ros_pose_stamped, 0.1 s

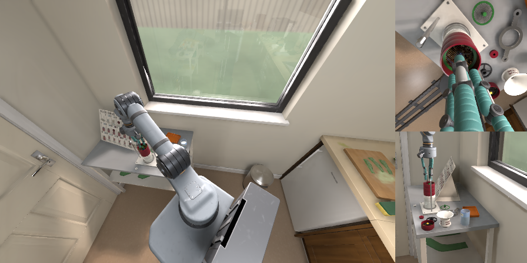R 652 -105 224, -1 1 -100, 47 -88 -1, 24. Base. Camera -12 105 991, 40 -53 -75, -80 -60 0
pose: {position: {x: 0.6518, y: -0.1055, z: 0.2241}, orientation: {x: -0.970, y: -0.244, z: 0.004, w: 0.005}}
gripper: {position: 0.0245}
base: {forward: 0.0000, left: 0.0000, turn_left: 0.000}

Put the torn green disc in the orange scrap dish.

pose: {position: {x: 0.6518, y: -0.1055, z: 0.2247}, orientation: {x: -0.970, y: -0.244, z: 0.000, w: 0.003}}
